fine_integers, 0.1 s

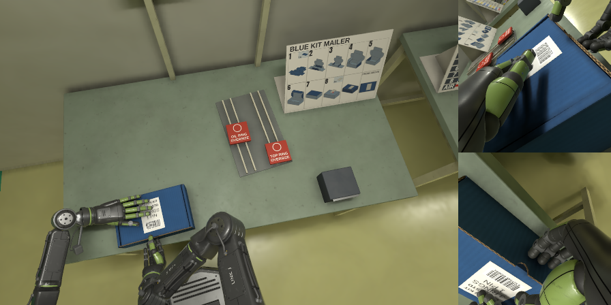R 397 21 882, 98 6 -19, -19 0 -98, 45, tips 15 16 124, 21 77 126, 4 77 125, -13 77 122, -27 80 110. L 508 98 850, 0 -28 -96, 4 96 -28, 24, tips 56 -104 74, 28 -141 100, 8 -145 111, -18 -145 98, -40 -123 85. Base. Camera 275 -224 1945, 32 -9 -94, -28 -96 0
39669,2064,88225,-13748,12983,-10656,4545,1523,1646,12422,2138,7690,12579,355,7693,12524,-1277,7749,12195,-2738,7967,10952,50817,9845,85033,591,31060,-4476,2359,5563,-10421,7396,2801,-14098,10022,753,-14463,11054,-1781,-14473,9754,-4037,-12309,8493,0,0,0

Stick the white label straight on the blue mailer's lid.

37852,2210,89017,-13709,12910,-10693,4563,1530,1649,12424,2097,7742,12540,358,7698,12520,-1274,7754,12191,-2734,7985,10950,51061,8848,85480,685,31102,-4539,2373,5568,-10475,7421,2730,-14438,9661,1053,-14263,11254,-1770,-14438,9793,-4055,-12398,8427,0,0,0
